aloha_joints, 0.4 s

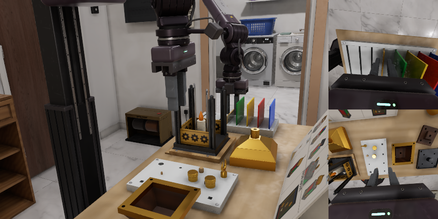R joints 88 48 -112 91 -67 -2 -46, 492 -264 207, 0 0 -100, 0 -100 0, 28. L joints 64 36 -111 70 -49 -9 35, 466 248 29, 0 0 -100, 100 -1 0, 21. Torso joints 944. Base. Camera 758 -798 376, -47 83 -29, 88 47 -6
[1.120, 0.630, -1.940, 1.230, -0.850, -0.152, 0.609, 0.19, 1.537, 0.834, -1.946, 1.594, -1.166, -0.037, -0.811, 0.25, 0.944, 0.000, 0.000, 0.000]

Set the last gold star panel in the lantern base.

[1.120, 0.628, -1.940, 1.227, -0.852, -0.150, 0.609, 0.03, 1.536, 0.834, -1.946, 1.593, -1.166, -0.037, -0.811, 0.25, 0.944, 0.000, 0.000, 0.000]
